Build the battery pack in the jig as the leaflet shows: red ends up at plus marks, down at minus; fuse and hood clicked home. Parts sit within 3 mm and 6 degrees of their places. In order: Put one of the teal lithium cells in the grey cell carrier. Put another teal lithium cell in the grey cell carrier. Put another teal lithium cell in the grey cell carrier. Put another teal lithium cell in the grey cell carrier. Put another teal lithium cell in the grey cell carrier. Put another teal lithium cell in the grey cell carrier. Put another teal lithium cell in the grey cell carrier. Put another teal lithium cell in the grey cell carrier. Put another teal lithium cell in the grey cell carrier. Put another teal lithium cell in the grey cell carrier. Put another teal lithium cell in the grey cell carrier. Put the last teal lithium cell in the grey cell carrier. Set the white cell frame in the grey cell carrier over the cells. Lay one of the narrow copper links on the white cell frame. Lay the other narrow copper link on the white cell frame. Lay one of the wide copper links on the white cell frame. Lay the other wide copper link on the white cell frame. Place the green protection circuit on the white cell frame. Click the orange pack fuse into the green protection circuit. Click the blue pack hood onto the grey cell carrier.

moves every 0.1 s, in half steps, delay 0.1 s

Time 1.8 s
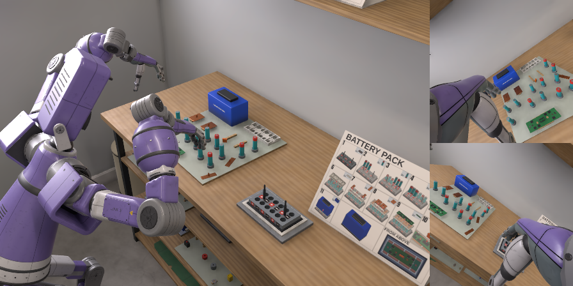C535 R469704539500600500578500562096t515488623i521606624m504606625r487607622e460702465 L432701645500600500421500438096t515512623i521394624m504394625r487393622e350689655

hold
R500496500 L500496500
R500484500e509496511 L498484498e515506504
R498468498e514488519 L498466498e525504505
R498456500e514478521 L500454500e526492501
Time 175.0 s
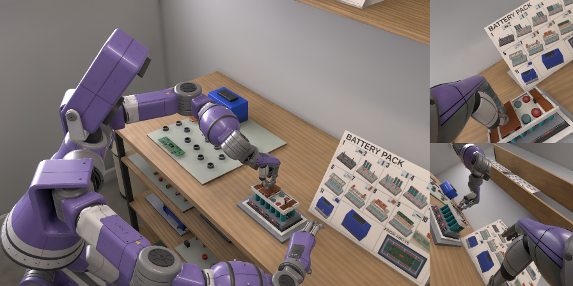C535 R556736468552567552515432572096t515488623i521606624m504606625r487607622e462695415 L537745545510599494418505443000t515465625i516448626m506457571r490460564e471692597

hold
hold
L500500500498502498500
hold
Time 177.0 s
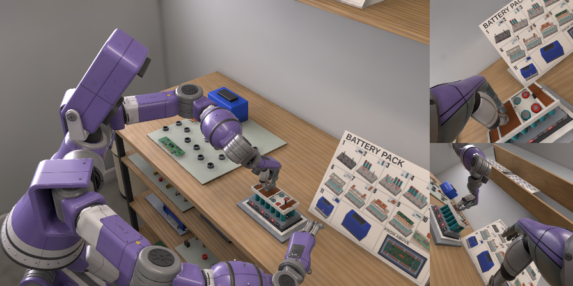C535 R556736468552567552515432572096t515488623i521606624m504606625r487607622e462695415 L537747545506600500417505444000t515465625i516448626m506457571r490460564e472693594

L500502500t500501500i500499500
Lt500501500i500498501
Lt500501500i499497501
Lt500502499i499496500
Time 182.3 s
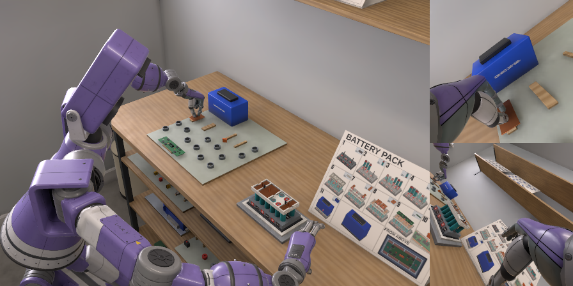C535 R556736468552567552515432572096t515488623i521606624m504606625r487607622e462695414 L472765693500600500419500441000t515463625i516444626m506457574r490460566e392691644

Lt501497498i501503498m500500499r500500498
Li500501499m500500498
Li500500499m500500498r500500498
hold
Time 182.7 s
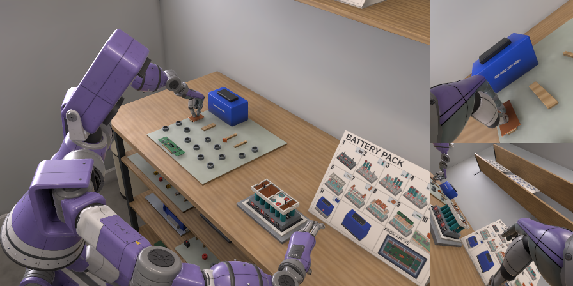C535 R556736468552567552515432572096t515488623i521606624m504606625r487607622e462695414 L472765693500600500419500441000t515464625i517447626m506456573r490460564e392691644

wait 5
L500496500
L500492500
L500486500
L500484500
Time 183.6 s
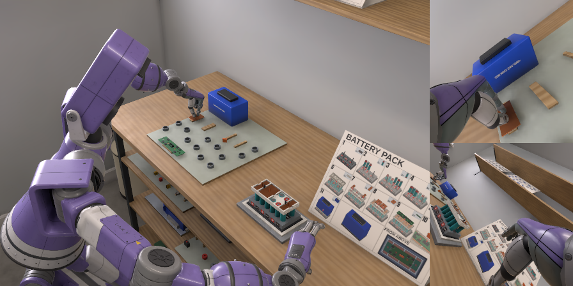C535 R556736468552567552515432572096t515488623i521606624m504606625r487607622e462695414 L472765693500600500419500441000t515464625i516447626m506457572r490460563e391691644

L500488500
hold
hold
hold
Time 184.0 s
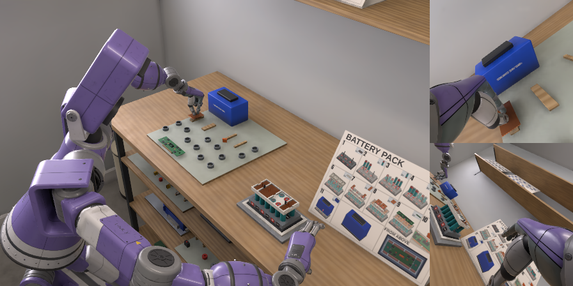C535 R556736468552567552515432572096t515488623i521606624m504606625r487607622e462695414 L472763693500600500419500441000t515464625i516447626m506457572r490460563e391691644

L503484492
L510468481
L521460455
L532464430
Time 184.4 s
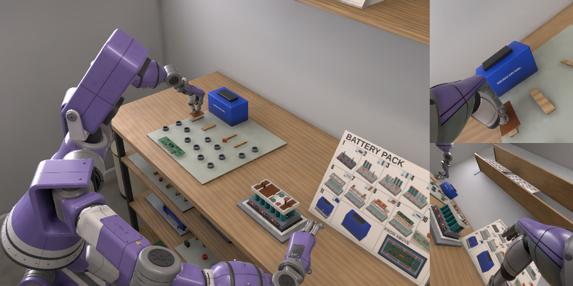C535 R556736468552567552515432572096t515488623i521606624m504606625r487607622e462695414 L473758690500600500419500441000t515464625i516447626m506457572r490460563e390690643

L540468411502502500500
L543472403
L545478398
L549482396502500502500
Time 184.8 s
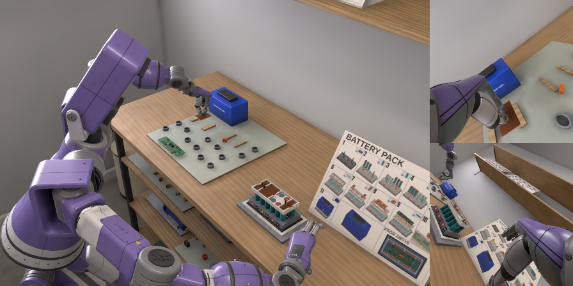C535 R556736468552567552515432572096t515488623i521606624m504606625r487607622e462695414 L481752672500600501419501442000t515464625i516447626m506457572r490460563e388689643

L549482396
L547484398
L549486396500502500500
L549486396502502500500
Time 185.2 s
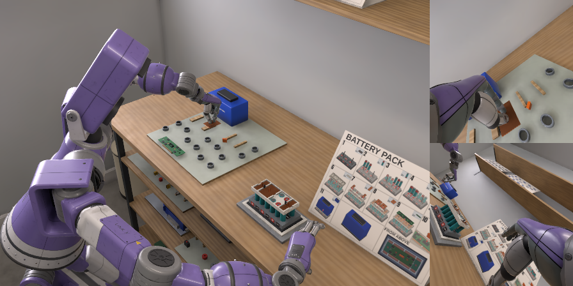C535 R556736468552567552516432572096t515488623i521606624m504606625r487607622e462695414 L491749651500600503419501442000t515464625i516447626m506457572r490460563e395690644

L548486394e570502500
L546486394502500500500e580498493
L547484396e583492489
L547486398
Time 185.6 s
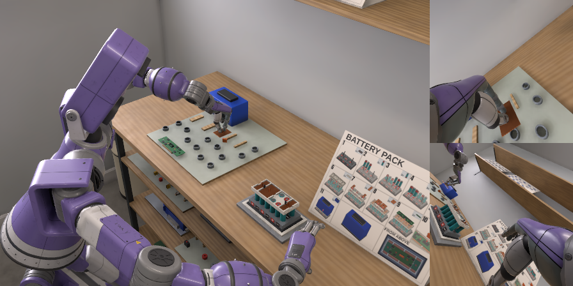C535 R556736468552567552515432572096t515488623i521606624m504606625r487607622e462695415 L501746629500600504418503442000t515464625i516447626m506457572r490460563e409690643

L549484396502502502500
L547488398
L549488396502502500500
L547486396e593490453
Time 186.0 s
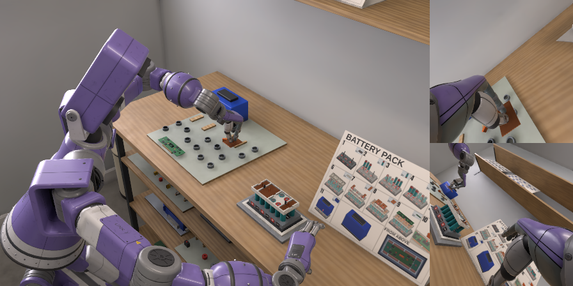C535 R556736468552567552516432572096t515488623i521606624m504606625r487607622e462695415 L512742605499600506418503443000t515464625i516447626m506457572r490460563e433689637

L546486394502500500500e596488443
L547484396502500500500e590488438
L547486396502500500500e587494430
L547486398e580492425
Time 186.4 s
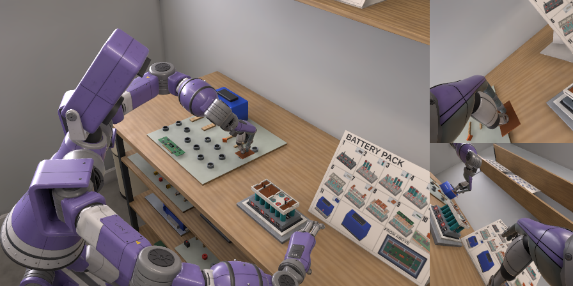C535 R556736468552567552515432572096t515488623i521606624m504606625r487607622e462695415 L522739584500600507418504443000t515464625i516447626m506457572r490460563e452687624

L547488396502502500500e575494417
L547484398e569492412
L547488398502502500500e564496404
L547492398e555500403
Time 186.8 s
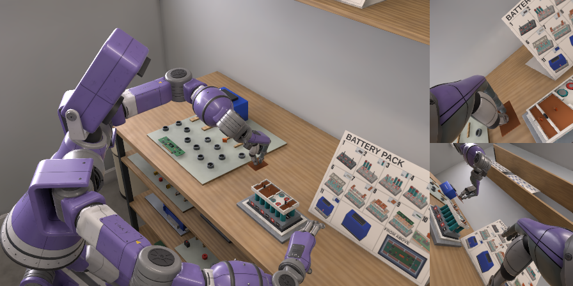C535 R556736468552567552516432572096t515488623i521606624m504606625r487607622e462695415 L531737565499600508418504444000t515464625i516447626m506457572r490460563e464686610

L549494396502500498500e549498396
L547502398e542502391
L542510405502500498500e531508398
L535522420e520514411
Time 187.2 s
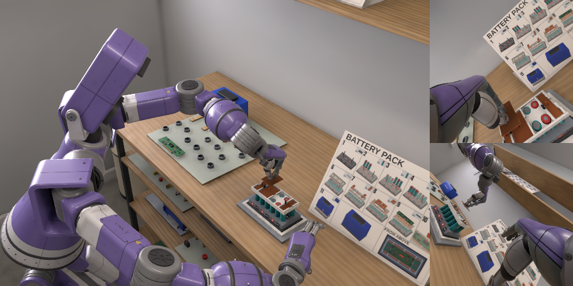C535 R556736468552567552516432572096t515488623i521606624m504606625r487607622e462695415 L541736544499600509418505444000t515464625i516447626m506457572r490460563e474686589

L521532453
L510536483
L502532500
L502520500
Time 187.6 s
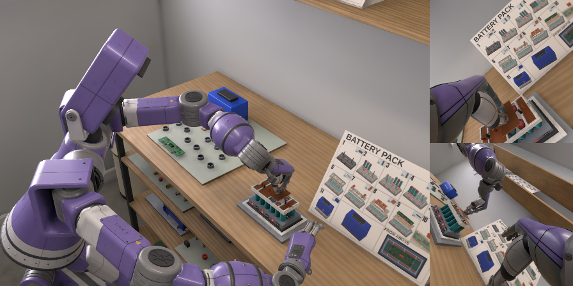C535 R556736468552567552516432572096t515488623i521606624m504606625r487607622e462695415 L545743535500600510418505444000t515464625i516447626m506457572r490460563e477689576

L502512500
L502508500
L500506500
hold
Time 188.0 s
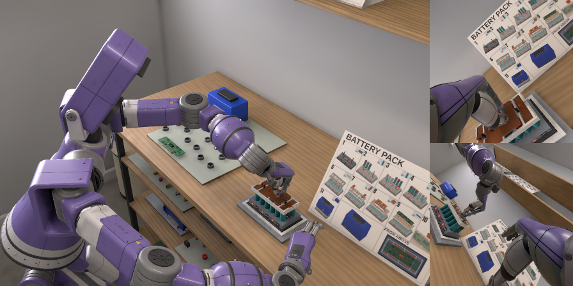C535 R556736468552567552515432572096t515488623i521606624m504606625r487607622e462695415 L545746535500600510418506444000t515464625i516447626m506457572r490460563e477691576

hold
hold
L500500500502502502500
hold
L500504498502502500500
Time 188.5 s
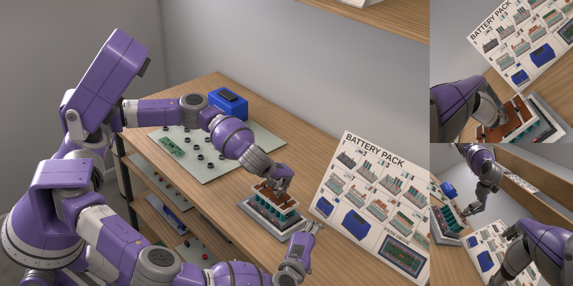C535 R556736468552567552515432572096t515488623i521606624m504606625r487607622e462695415 L545746535499599511417505444000t515464625i516447626m506457572r490460563e477691575

L500506498
L500506498
L502502498
L502502498
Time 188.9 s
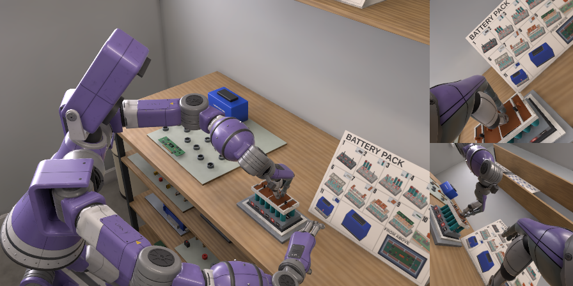C535 R556736468552567552515432572096t515488623i521606624m504606625r487607622e462695415 L545747535500599511417506445000t515464625i516447626m506457572r490460563e477692575

L502502498
L500502500496500498500
L498502502493500495500
L496504504489500491500
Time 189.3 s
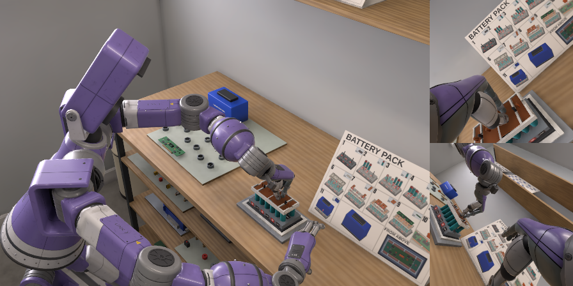C535 R556736468552567552515432572096t515488623i521606624m504606625r487607622e462695415 L545747534501600509417506445000t515464625i516447626m506457572r490460563e477692575

L496504504489500491500
hold
hold
hold
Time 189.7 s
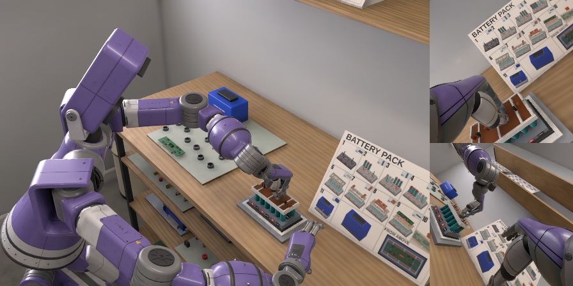C535 R556736468552567552515432572096t515488623i521606624m504606625r487607622e462695415 L545748535505600504417507445000t515464625i516447626m506457572r490460563e477693580

L500500500t501498500
L500502502t501500500
Lt500501500i500499501
Lt500501500i500497501
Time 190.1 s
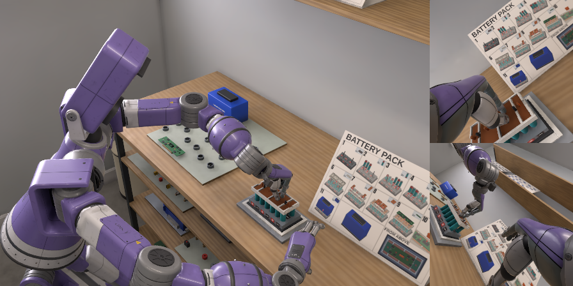C535 R556736468552567552515432572096t515488623i521606624m504606625r487607622e462695415 L545748535505600504417507445000t515466625i516448626m506457572r490460563e476693580

Lt500502500i500496501
Lt500503499
Lt500508499i498489500m500500501r500500501
L500498500t500506500m500500502r500500502
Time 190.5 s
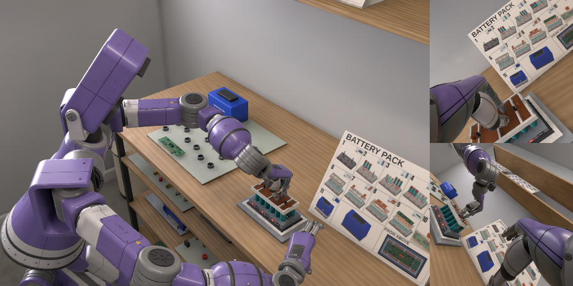C535 R556736468552567552515432572096t515488623i521606624m504606625r487607622e462695415 L545748535505600504417506445006t515470624i516442627m506457572r490460563e477693580

L500490500t500502500i499494498r500500502
L498478500t500497500i500499499
L496460502r500500501
L493446507e498466514
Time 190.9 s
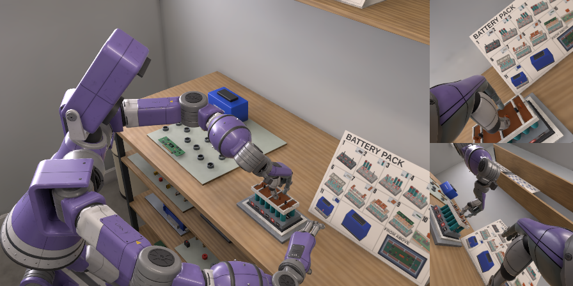C535 R556736468552567552515432572096t515488623i521606624m504606625r487607622e462695415 L545745535505600504417507445010t515471624i515437626m506456574r490460565e476692580

L486446516e493464527
L480452522
L486472516m500500501
hold
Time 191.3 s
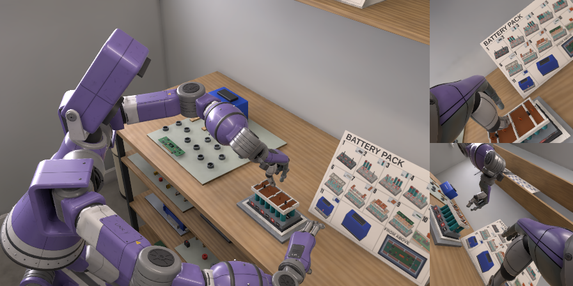C535 R556736468552567552515432572096t515488623i521606624m504606625r487607622e462695415 L541734538506600504417507445009t515470624i515436626m506456574r490460566e475686586

hold
L500500500
hold
Lt500504501i500494501
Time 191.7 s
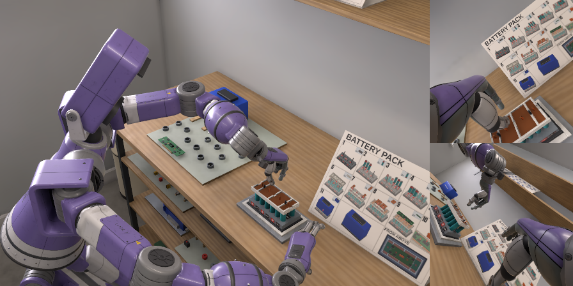C535 R556736468552567552515432572096t515488623i521606624m504606625r487607622e462695415 L541734538505600504417507445009t515470624i515436626m507456575r490460566e475686586

Lt500517502i499480502
Lt500531501i500468500
Lt500534498i500468497
Lt500525496i501479496
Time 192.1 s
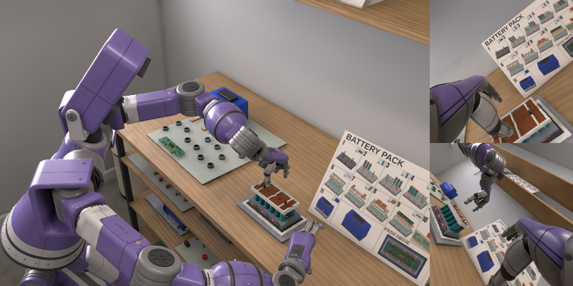C535 R556736468552567552515432572096t515488623i521606624m504606625r487607622e462695415 L541734538505600504417507445046t515493627i515409627m506456575r490460566e475686586

Lt500513497
hold
hold
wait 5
L494486515t500491502i499504501
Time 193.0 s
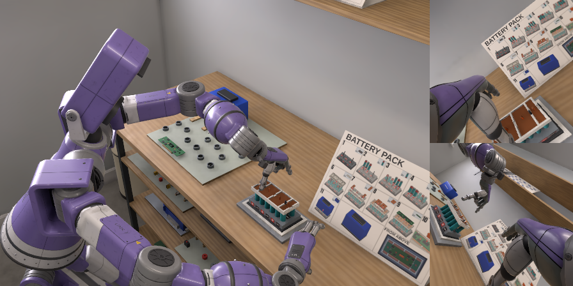C535 R556736468552567552515432572096t515488623i521606624m504606625r487607622e462695415 L541734538505600504417507445070t515512623i516397625m506456575r490460566e475686586

L486476536t500485502i499510501
L473478565498500500500t500485499i500511500
L462492589t500489495e465494586
L453504602t500491488i500503497e454498596
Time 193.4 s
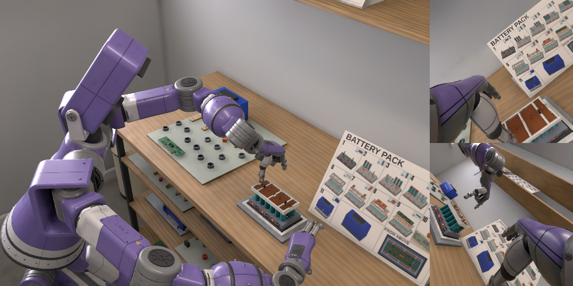C535 R556736468552567552515432572096t515488623i521606624m504606625r487607622e462695415 L538731545505600504417506445051t515498625i515408627m506456575r490460566e473684593

L447510605500498502500t501490484i500506489e443504601
L445518601t500496491i501511482e436508596
L441520601498498504500t500495493i501509485e430510590
L438520596t500497497i500497503m500500499r500500499e423510583
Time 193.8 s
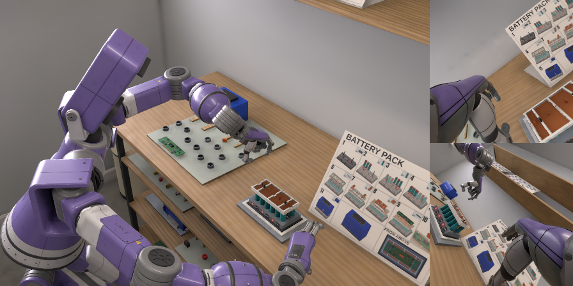C535 R556736468552567552515432572096t515488623i521606624m504606625r487607622e462695415 L526733569505600503417506444032t516486609i516421611m506456575r490460566e458685618

L436522594t500499498i499498501r500500501e416510578
L434522592t500500501i501502496r500500499
L428524593498498502500i501504493m500500499
L425522585498498502500t500499500i500500498m500500501r500500501
